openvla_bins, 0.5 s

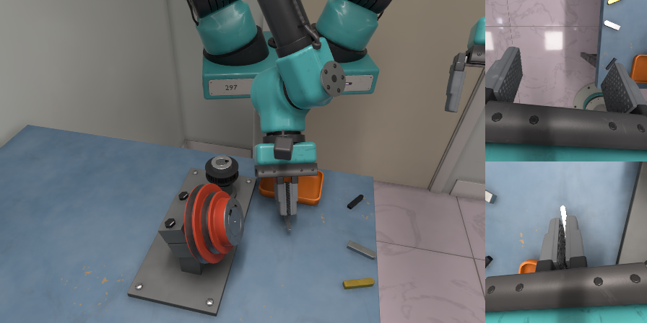R 72 74 604, 4 100 1, -100 4 -6, 5. L 323 -68 463, -12 98 18, -92 -18 35, 94. Camera 484, 0 -76 -66

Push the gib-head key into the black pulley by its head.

127 106 122 122 64 150 0 128 128 128 128 128 128 255
